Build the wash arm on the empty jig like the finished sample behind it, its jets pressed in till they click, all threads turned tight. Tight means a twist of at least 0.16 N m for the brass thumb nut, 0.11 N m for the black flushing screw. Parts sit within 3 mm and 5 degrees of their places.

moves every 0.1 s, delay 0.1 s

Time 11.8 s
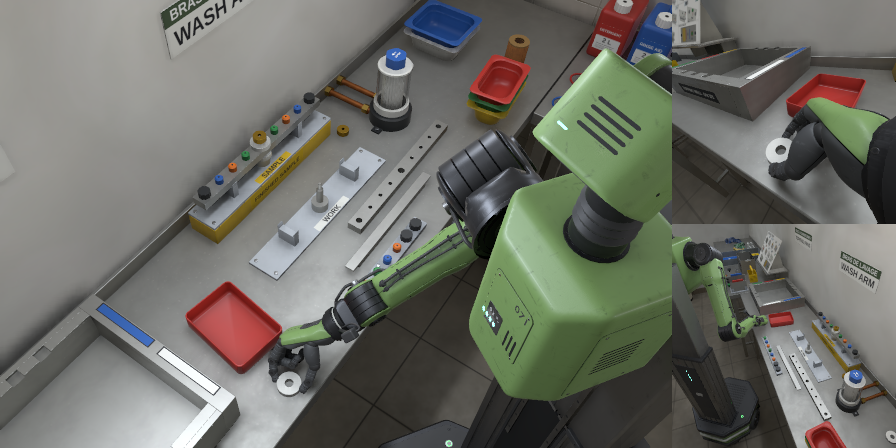C551 R484789388477577441406500535027t516516624i515573625m506544572r490540563e578723437

Rm500500497
Rm500500497r500500497
hold
R501502500i503479495m500500497r500501497
hold
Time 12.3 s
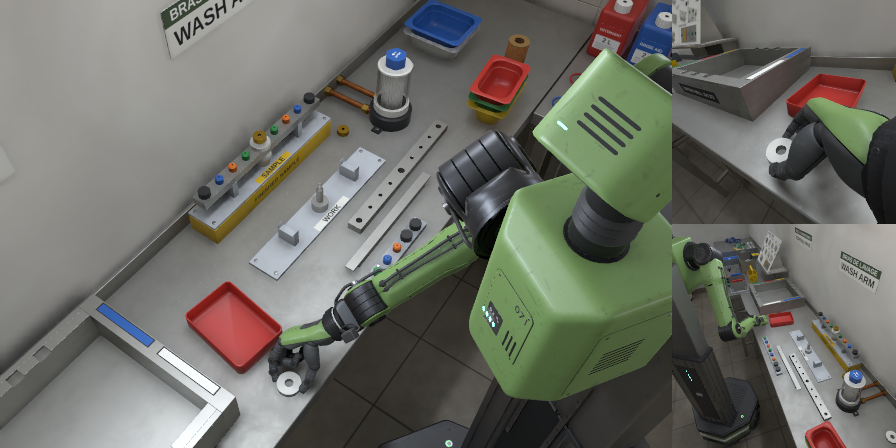C551 R484789388477577441406500535026t516517624i514573625m506544567r490540559e578723437

Rm500500497r500501498
R501500500
R501493500
R500484500m500501498r500501499
R499472500500499500500
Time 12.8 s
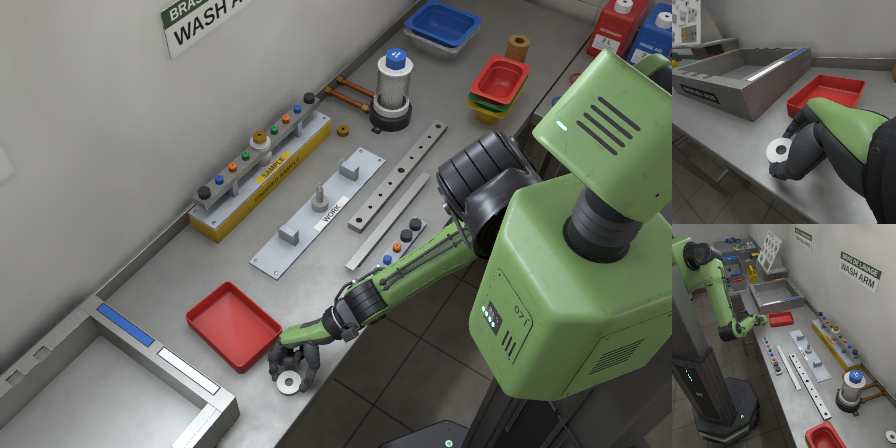C551 R484787388478578441406500535026t516517624i514573625m506544564r490541557e579722437

R496464500
R489459499
R480457497500502500500
R468464495500506500500
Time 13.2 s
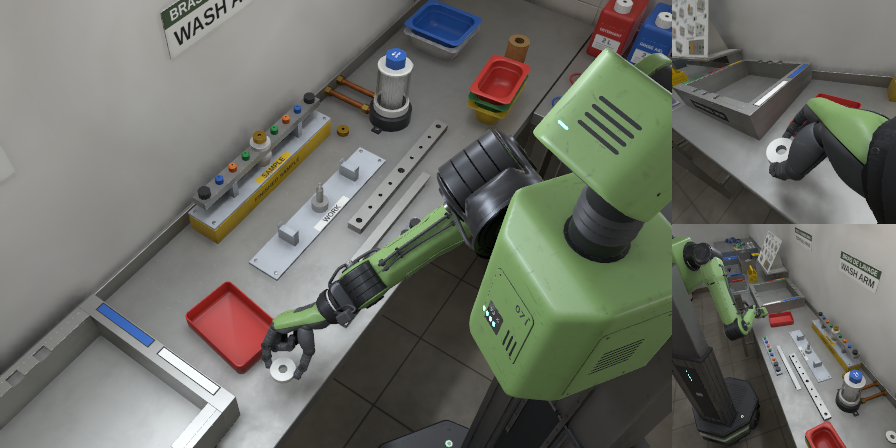C551 R481772388478578441406500535027t516517624i514573625m506545562r490542556e576718445

R460475495500509500500
R456486494500510500500
R456494493500509500500
R459499494500508500500
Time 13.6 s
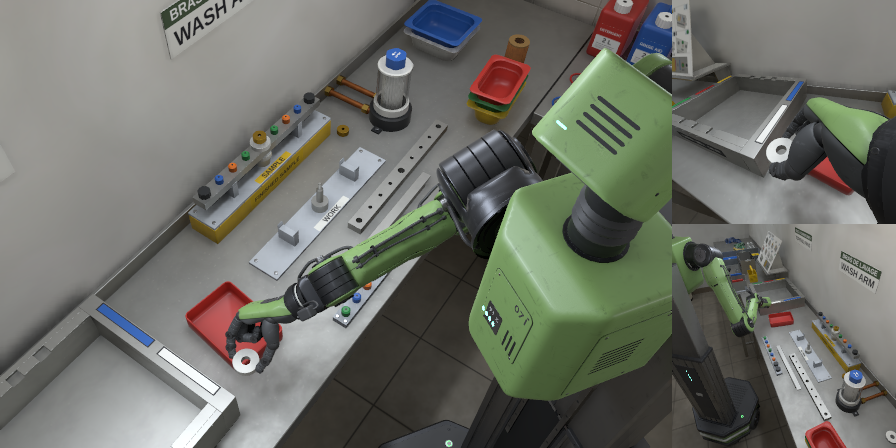C551 R464762386471578444412500547027t516517624i514573625m506545562r490542556e564722443

R464500496500506500500
R470500497500504500500
R476501498500503500500
R481502499500502500500
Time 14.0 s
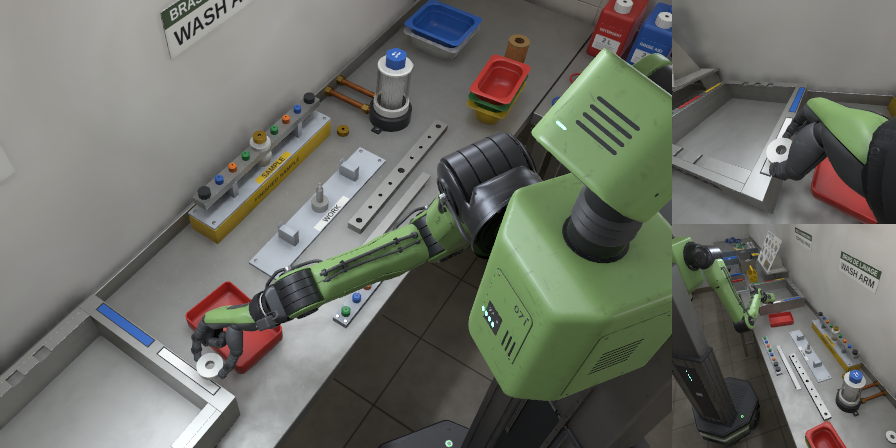C551 R449763384466578447416500554027t516517624i514573625m506545562r490542556e553729432

R487502499
R493501500
R497499500500500500500
hold
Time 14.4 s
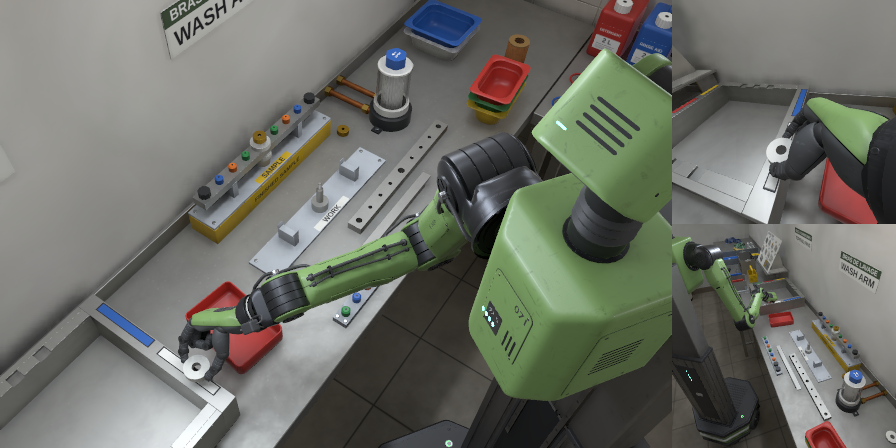C551 R444763383466578447416500555027t516517624i514573625m506545562r490542556e548731429

hold
B500500501
R501500500500500500500 B500500508
B500500519
B500500534
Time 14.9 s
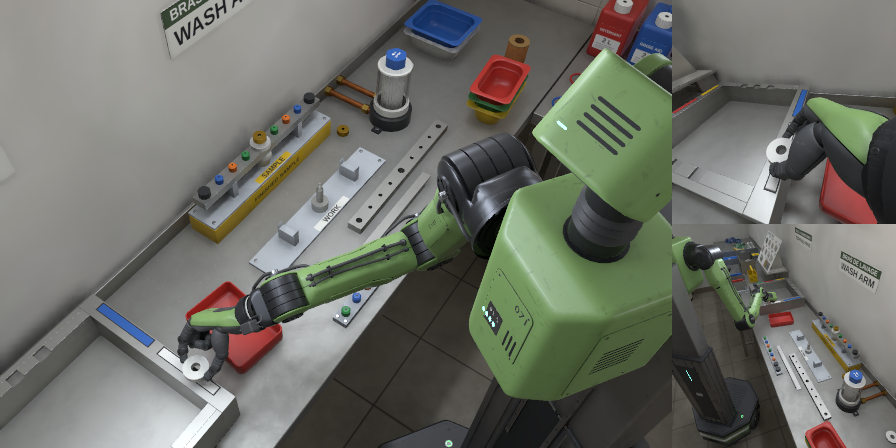C551 R444763382466578447416500554027t516517624i514573625m506545562r490542556e547731429

R499500499t500522495i504478494r500501500 B500500546
R499500498 B500500557
B500500565
B500500571
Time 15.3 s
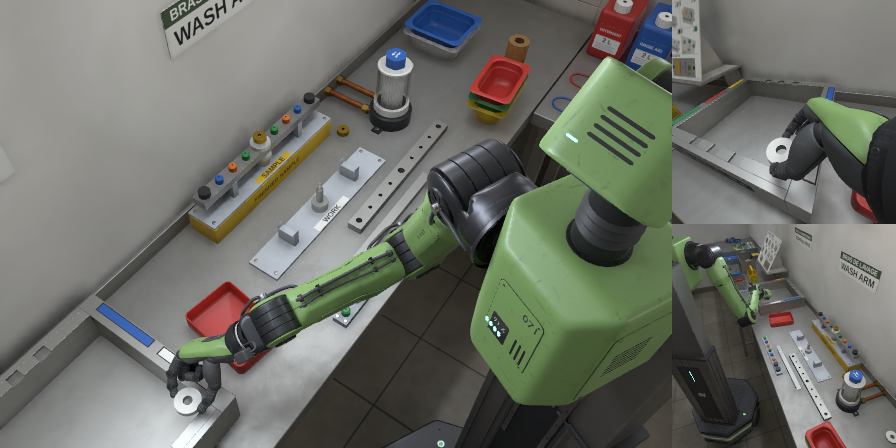C551 R442763364473578443410500543027t515517624i515573625m506545562r490543556e539731423

B500500574
B500500576
R500500499 B500500574
B500500568
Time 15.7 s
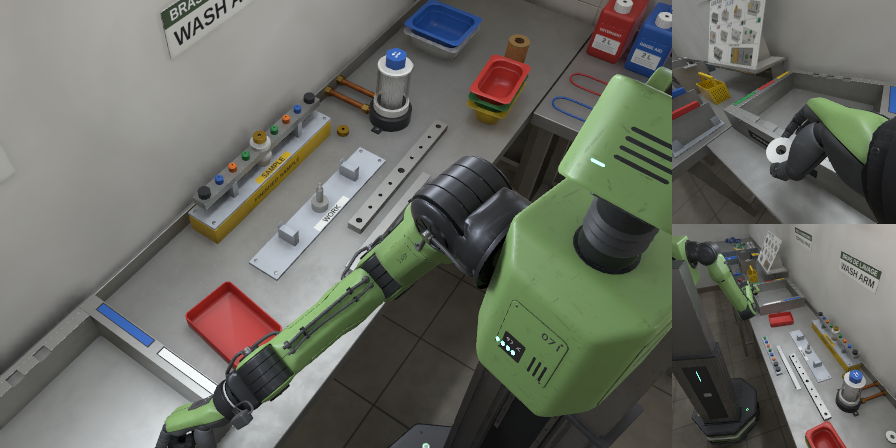C551 R446763333486578439403500522027t515517624i516573625m506545562r490543556e527731411

R501500500 B500500561
B500500552
B500500541
R500500501 B500500528
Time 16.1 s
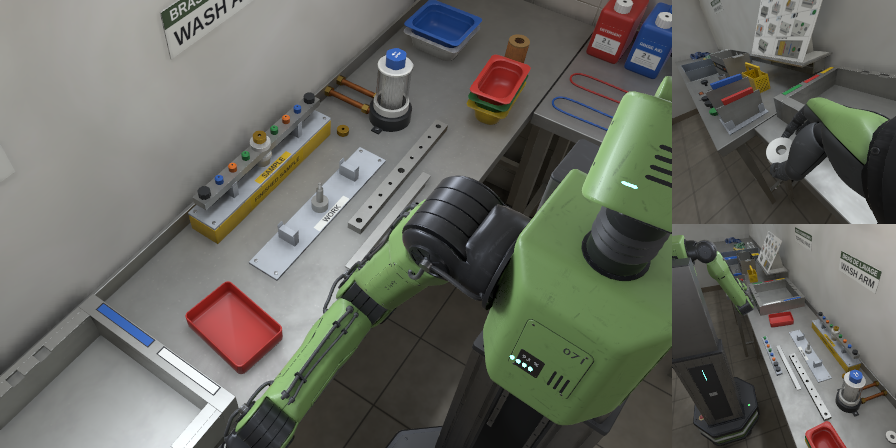C551 R454763307498578437400500504027t515517624i516573625m506545562r490543556e519731400

Rt502522496i502478495 B500500514
R500500502 B498500503
B491500499
B481500499
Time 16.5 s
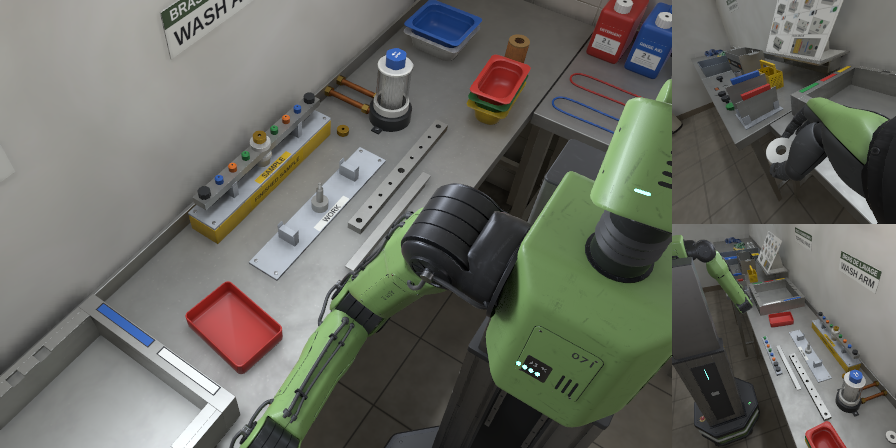C551 R457763300501578437400500498027t515517624i515573625m506545562r490543556e517731396

Rt502516498i501485497 B471500499
Rt502510499i501490498r500500499 B463500499
B455500500
R500499501 B448500500
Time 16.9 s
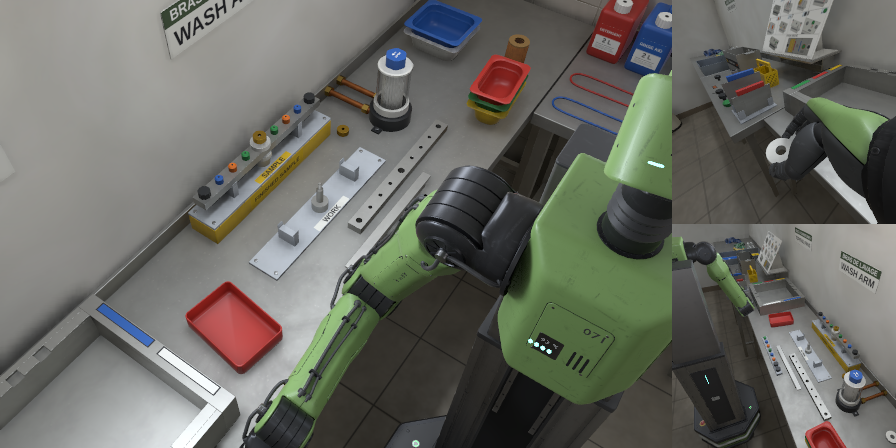C551 R463763310501578437400500498028t516516625i515573625m506545562r490543556e524731406

Ri501490498 B442500500
Rt500512498i501489498 B438500500
Rt500515498i501487498 B434500500
Rt501517497i502485497 B432500500
